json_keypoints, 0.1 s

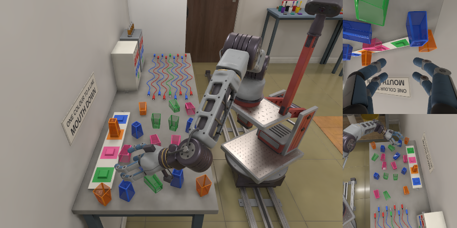R 1044 191 120, 55 -68 -49, 79 61 5, 58, tips 18 -37 147, 18 37 147, -18 37 147, -18 -37 147. Base. Camera 1152 667 680, -39 -69 -61, -87 50 0
{"arm": {"points": [977.8, 272.6, 178.8, 1013.2, 167.5, 118.6, 1074.8, 215.2, 122.1], "thumb": [18.5, -36.9, 146.7], "index": [18.4, 37.1, 146.8], "middle": [-18.4, 37.0, 146.6], "ring": [-18.4, -36.8, 147.0]}, "base": [0.0, 0.0, 0.000]}

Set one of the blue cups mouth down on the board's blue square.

{"arm": {"points": [995.0, 308.5, 180.3, 1023.2, 206.9, 110.9, 1086.1, 253.4, 112.5], "thumb": [18.4, -37.5, 146.7], "index": [18.4, 37.9, 146.8], "middle": [-18.4, 37.3, 146.6], "ring": [-18.4, -37.1, 147.0]}}
